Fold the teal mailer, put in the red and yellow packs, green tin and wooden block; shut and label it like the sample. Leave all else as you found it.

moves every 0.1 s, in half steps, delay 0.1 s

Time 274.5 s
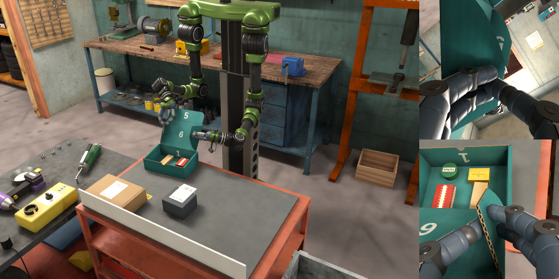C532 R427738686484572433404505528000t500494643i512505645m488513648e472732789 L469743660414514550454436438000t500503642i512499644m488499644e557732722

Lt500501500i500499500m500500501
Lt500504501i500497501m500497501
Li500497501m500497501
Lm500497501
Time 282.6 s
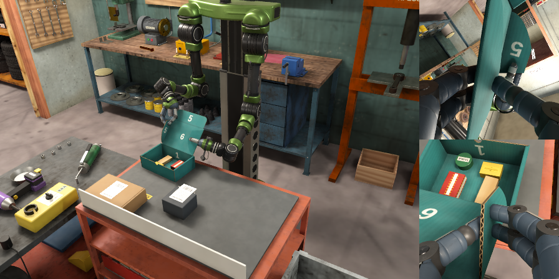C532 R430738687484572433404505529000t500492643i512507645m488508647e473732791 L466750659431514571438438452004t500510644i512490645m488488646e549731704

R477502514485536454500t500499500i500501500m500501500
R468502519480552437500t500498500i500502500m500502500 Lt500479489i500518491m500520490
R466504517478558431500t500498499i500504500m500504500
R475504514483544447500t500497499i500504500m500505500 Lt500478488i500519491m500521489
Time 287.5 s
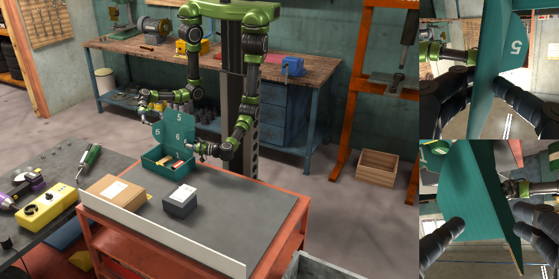C532 R415737688565530430574495567049t500466645i512532647m488532647e466732782 L460746651434505575425486435003t500510643i512490645m488489646e546730697

R528496464497504503500t500499500i500501500m500501500
R528496464499506503500
R529496466499506503500m500499500
R528498470t500504499i500497499m500496499
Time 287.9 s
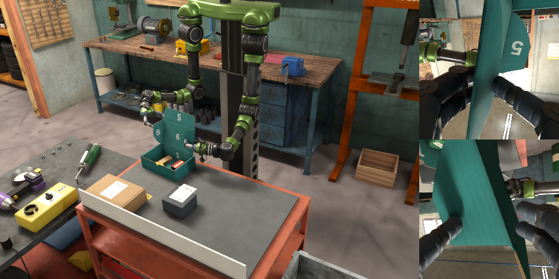C532 R419737682563530429575496566053t500464645i512535647m488535647e467732783 L460746651434505575425486435003t500510643i512490645m488489646e546730697

R529498474498500501500t500509499i500493499m500493499
R529500478t500514497i500489498m500489498
R529500480t500499501i500500501m500501501
R521500487500498500500m500503500 Lt500478488
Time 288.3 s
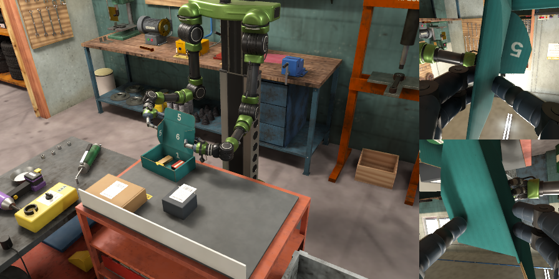C532 R424737677562530428576497565042t500471644i512529646m488530646e468732784 L460746651434505575425486435003t500510643i512490645m488489646e546730697

Rt500491502m500505501
Rt500494501i500503500m500503500
Rt500496501m500501500
hold
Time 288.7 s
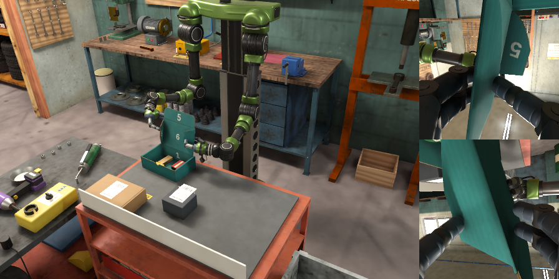C532 R426737675563530428576497565050t500465646i512532647m488533647e468732784 L460746651434505575425486435003t500510643i512490645m488489646e546730697

Rt500499500
hold
Rt500501499
hold
R500500500t500502500
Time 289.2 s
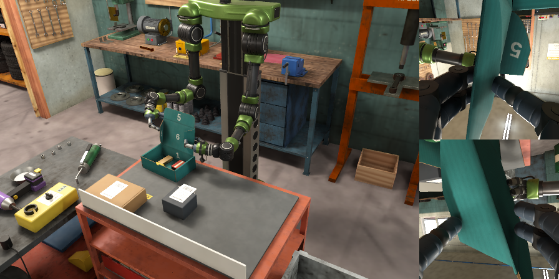C532 R426737675563530428576497565052t500463646i512533647m488533647e468732784 L460746651434505575425486435003t500510643i512490645m488489646e546730697

Rt500502500
Rt500502500
Rt500502500
R503498501t500502500
Rt500502500
R504498501499498498500t500503500i500498500m500498500
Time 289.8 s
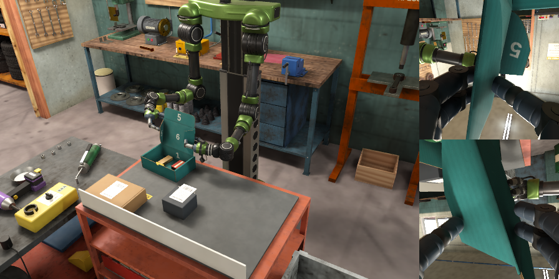C532 R426737675563530428576497565050t500465646i512533647m488533647e468732784 L460746651434505575425486435003t500510643i512490645m488489646e546730697

R506498498499492498500t500506499i500496499m500495499
R505500496499488498500i500495499
R506500494500486500500t500506499i500495499m500495499 Lt500478489m500525486
R506500494500486500500m500495500
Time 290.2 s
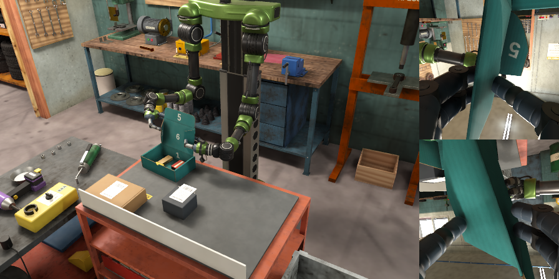C532 R427737675566530431573497568044t500469645i512529646m488531646e467732783 L460746651434505575425486435003t500510643i512490645m488489646e546730697

R506500494500484500500i500497500m500495500
R507498496499486498500t500504500m500495500
R508498498t500504499i500497500m500495499
R510500499500494500500t500505499i500497500m500494499
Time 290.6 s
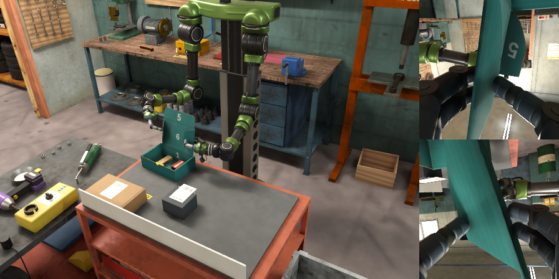C532 R427737674571529436567497574039t500472645i512526646m488529646e464732780 L460746650434505575425486435003t500510644i512491645m488489646e546730697

R511500501t500506499i500496500m500493499 L501500504
R511500501t500506499i500496500m500492499
R511500503500498500500t500507499i500496500m500492499
R511502503t500507498i500495499m500491498
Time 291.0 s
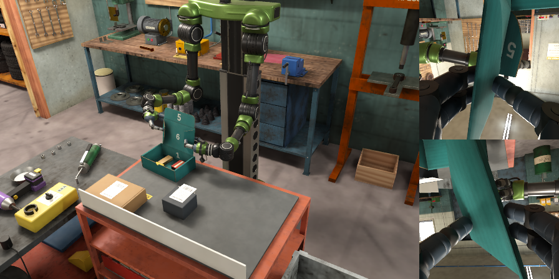C532 R429737674573530438566497575032t500475644i512522646m488526646e463732779 L460746650434505575425486435003t500510644i512491645m488489646e546730697

R509502503t500508498i500495499m500491499
R508502504t500509498i500495499m500490499
R506502505t500508498i500495499m500491499
R506502505t500508498i500495499m500490498
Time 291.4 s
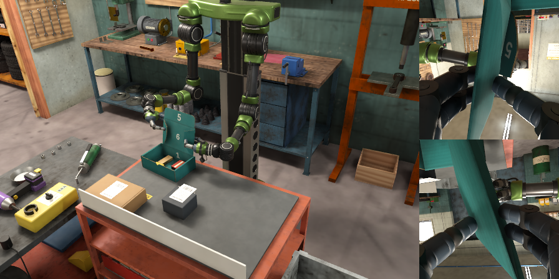C532 R430738674573529438565497576021t500481643i512517645m488521645e464732780 L460746650434505575425486435003t500510644i512491645m488489646e546730697

R506502505t500508498i500494499m500489497
R504502505t500509498i500494499m500488497
Rt500509498i500494499m500488497
Rt500509497i500494498m500488497
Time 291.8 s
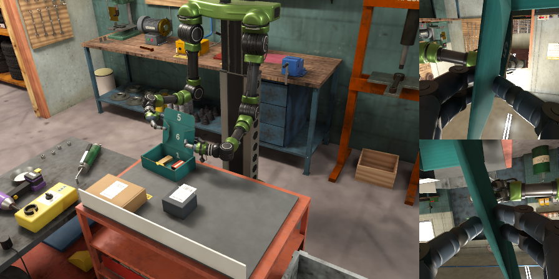C532 R431738675573529438565497576010t500487642i512512644m488516645e464732781 L460746651434505575425486435003t500510644i512491645m488489646e546730697

Rt500509497i500493498m500487497
Rt500509497i500493497m500487496
Rt500509497i500492498m500487496
Rt500511496i500492497m500486495
Rt500512495i500491496m500485494
Rt500513495i500490496m500484494
Rt500514494i500489495m500483493
Ri500488495m500482493
Rt500515492i500487494m500481492
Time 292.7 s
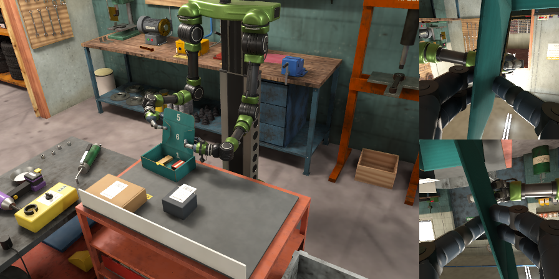C532 R430738675573529438565497576003t500490643i512507644m488513645e465732781 L460746651434505575425486435003t500510644i512491645m488490646e546730697

hold
Rt500517492i500486494m500480492
Lt500483492i500517491m500519490
Rt500518491i500485493m500479491 Lt500494498i500506498m500507498
R502500499t500519490i500484492m500478490 Lt500501500i500499500m500499500
Lt500502500i500498500m500498500
Rt500520489i500483491m500477489 Lt500502500i500497500m500497500
hold
Rt500521488i500482490
hold
Lt500504500i500496500m500497500
Lt500507500i500495500m500495500
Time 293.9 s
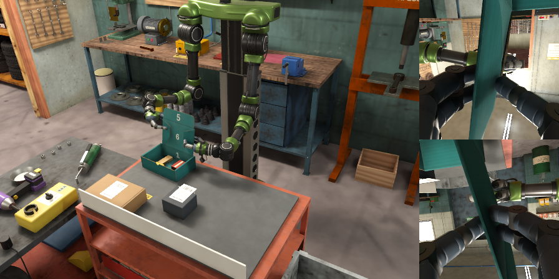C532 R430738675573529438565497576002t500490643i512507644m488512645e464732781 L460746651434505575425486435010t500514644i512487646m488486646e546730697

L500498500t500507500
L501498496t500510501i500493501m500493501
L501498491t500509501i500494501
L508498487t500509501i500494501m500494500
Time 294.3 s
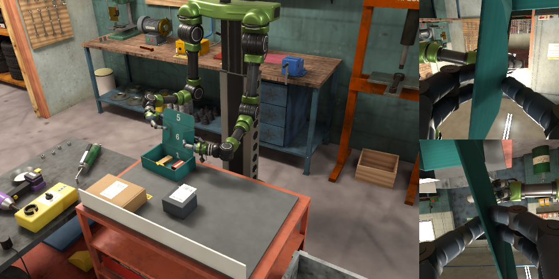C532 R430738675573529438565497576002t500490643i512507644m488512645e464732781 L460746650434505575425486435023t500522644i512482646m488481646e546730697

L513498481t500507501
L525498473m500498500
L535498466t500501500
L552498458t500498500i500499500
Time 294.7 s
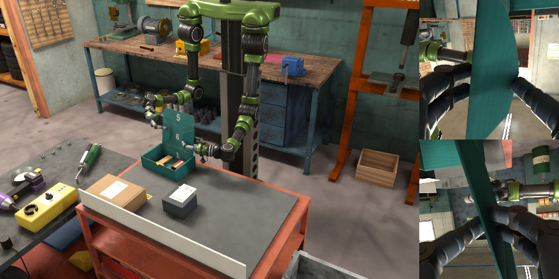C532 R430738675573529438565497576002t500490643i512507644m488512645e464732781 L461746648434505575425486435038t500532646i512477647m488476646e545730695

L563498453t500497500
Rt500520489i500481489m500476488 L571498446t500495500
L570498444t500495500
L551498456
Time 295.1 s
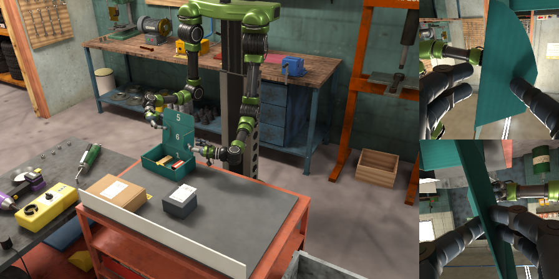C532 R430738675573529438565497576002t500490643i512507644m488512645e464732781 L470746640434505575425486435036t500529646i512476647m488476647e546729690

hold
L510498493
hold
hold
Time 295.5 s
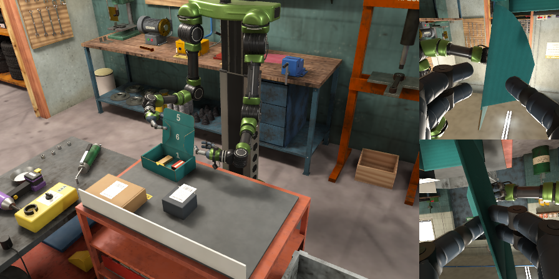C532 R431738675573529438565497576002t500490643i512507644m488512645e464732781 L477746635434505575425486435033t500525646i512476647m488476647e547727686

hold
hold
L500498500
hold
L498500501
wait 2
L501498502
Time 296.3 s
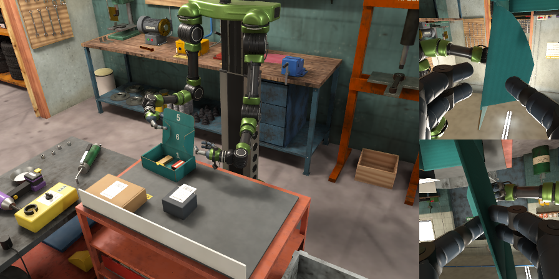C532 R431738675573529438565497576002t500490643i512507644m488512645e464732781 L476746634434505575425486435033t500525646i512476647m488476647e547727686

hold
L497498497494502500500t500499500i500501500m500501500
L471502476472510496500t500495499i500504499m500503499
Rt500520490i500480488 L439508452443520493500t500496500i500504500m500504500
L407512446422528491500t500494498i500504499m500504499
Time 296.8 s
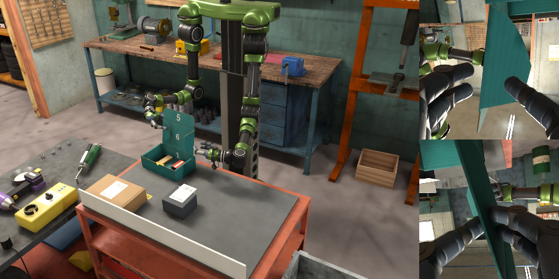C532 R431738675573529438565497576002t500490643i512507644m488512645e464732781 L475746633436510576423482438029t500523645i512477646m488477646e546727684

L389518454413532490500t500488496i500509498m500510498
L376520474408534489500t500499500i500501500m500501500
L374524492408534487500t500493499i500506499m500505499
L373524511406532488500t500502502i500500501m500500501
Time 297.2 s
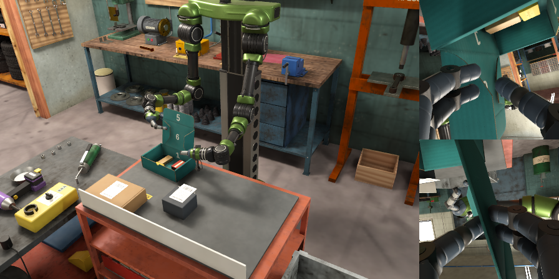C532 R430738675573529438565497576002t500490643i512506643m488512645e464732781 L457751625451549572413464466016t500516644i512483646m488483646e536719671

L378526526407532490500t500497499i500503499m500503499
L388526538407532490500t500489495i500510497m500511497
L405530543411532491500t500501500i500500501m500500501
L435544533435522493500t500493497i500506498m500506498
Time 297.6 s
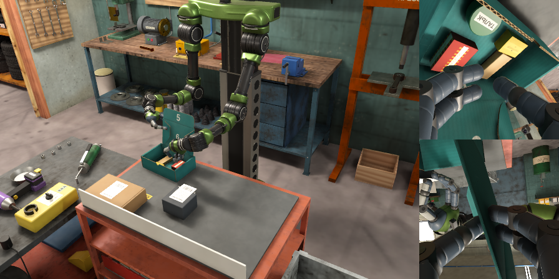C532 R431738675573529438565497576002t500489643i512506643m488512645e465732781 L438756629467583545408461503005t500510642i512488644m488488644e525716672

L464562518t500506504i500497502m500497502
L486576502t500498500i500503499m500503499
L495578497t500491496i500508497m500508497
L499566496t500501501i500500501m500500501
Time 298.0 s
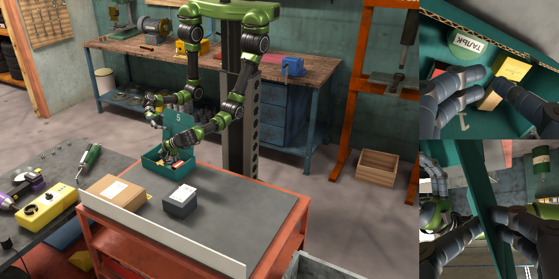C532 R431738675573529438565497576002t500489643i512506643m488512645e465732781 L432766631471592528408466518005t500511643i512489645m488489645e521718677

L500548500500500500500t500496499i500503499m500503499
L501526502t500509504i500494503m500494503
Lt500506503i500495502m500495502
L503502501
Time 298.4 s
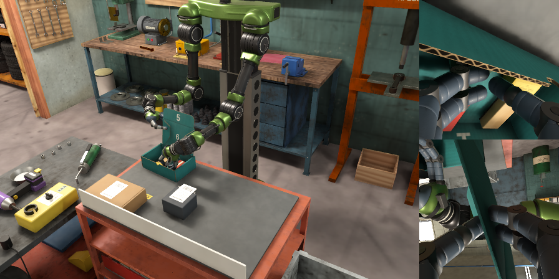C532 R431738675573529438565497576002t500489643i512506643m488511645e465732781 L432774631472592528408466518002t500510643i512490645m488490645e520717676

hold
Li500496502
Li500495502
L504502505i500494502
Rt500519491i500480487 L508502512
L514504519i500493503
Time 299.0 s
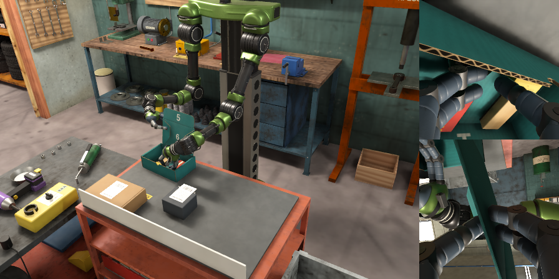C532 R431738675573529438565497576002t500489643i512506643m488512645e465732781 L432774631471592528408466518009t500514646i512490645m488487646e520717676

L519504526i500493503
L522504529i500492503
L522502531
L521502527i500491503
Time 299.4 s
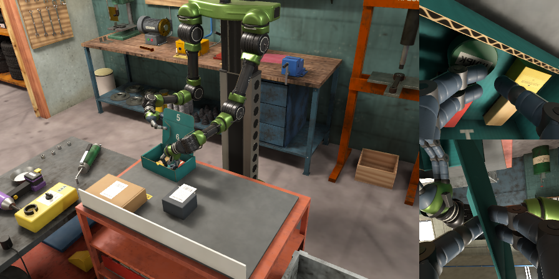C532 R431738675573529438565497576002t500489643i512506643m488511645e465732781 L434774633471592528408466518009t500514646i512490645m488487646e523719680

Li500490504
hold
L504504505i500490504
Li500490503
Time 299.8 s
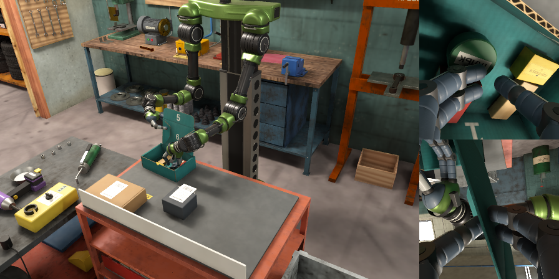C532 R431738675573529438565497576002t500489644i512506643m488511645e465732781 L436773636471592528408466518009t500514646i512488646m488487646e525721683

hold
L503504503i500489503
L503492503i500489504
L503474501500502500500t500503500i500487504m500498500
L503442491497508505500i500487503
L507412475492516509500t500504500i500489501m500496500
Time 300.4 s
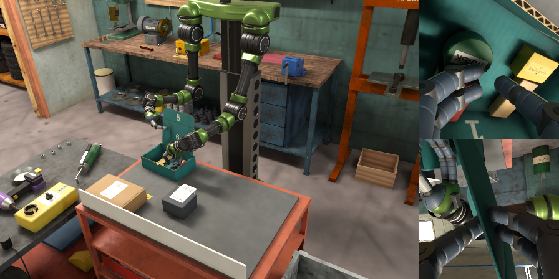C532 R431738675573529438565497576002t500489643i512506643m488511645e465732781 L436772637472592528408466518013t500514646i512483648m488487646e525722683

L515396455487522512500t500503500i500501498
L527394441485524513500t500504500i500504498m500495500
L542404421486526515500t500504500i500505498m500496500
R500500500501500497500 L556412406486526515500t500504500i500501499m500495500
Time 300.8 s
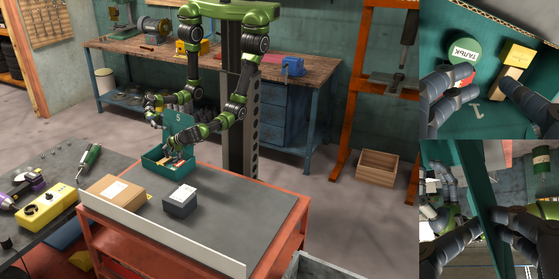C532 R431738675573529438565497576002t500489644i512506643m488511645e465732781 L438758631469592526412462529022t500519646i512477648m488483646e525720679

R493500492510500493500 L567420395486526515500t500504500i500499499m500496500
R486498481517500486500 L572424395484528516500t500504500i500497499m500496500
R479498473524500482500 L572434424469544522500t500504500i500496500m500496500
R475500468527502481500 L573446464451560530500t500503500m500496500
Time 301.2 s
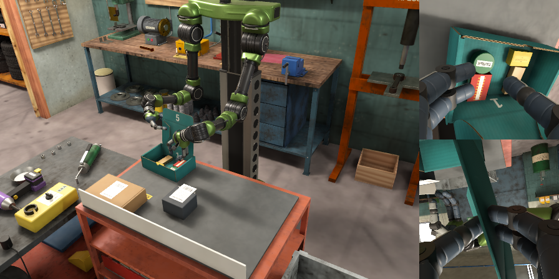C532 R430738674574529439565492575002t500489644i512506643m488511645e463732779 L447745615465591523421458544029t500524646i512478647m488478647e525714668

R475504468529500480500 L568458502429560540500t500505500i500495500m500495500
R476506470529500480500i500479486 L562464522414550546500
R476508470529500480500 L553468534401542546500t500506500i500494500m500494500
R478510471527500481500 L544472539396540542500t500503500i500497500m500497500
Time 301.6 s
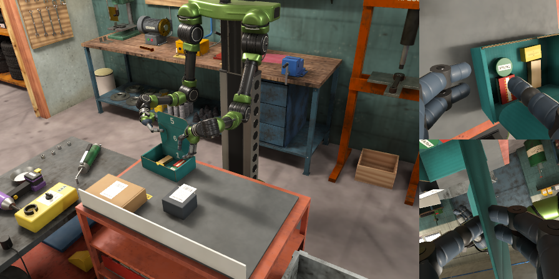C532 R426738669577529443563474573002t500489644i512506643m488510645e456731772 L458737611452587505447466578038t500528646i512473647m488473647e531717669

R479512475524500482500 L529478539400538530500t500506500i500494500m500494500
R483512478520500485500 L519484534413536515500
R486512483517500488500 L512488530422534506500
R489510485516500491500 L509490529427534502500t500503500i500497500m500497500
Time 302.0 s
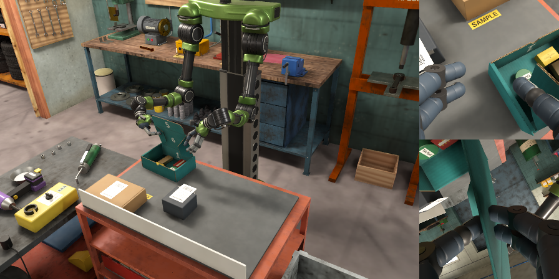C532 R423739664580528447560458568002t500489644i512506643m488510645e449729766 L463733616434570473468506595049t500534646i512468647m488468647e540726686

R489510487516500491500 L507490529427538496500t500503500i500496500m500496500
R490510488513500489500 L505490530425542490500t500503500
R490512488513500489500 L503490528424544484500
R490512488513500489500 L501492529423546483500t500504500i500496500m500496500
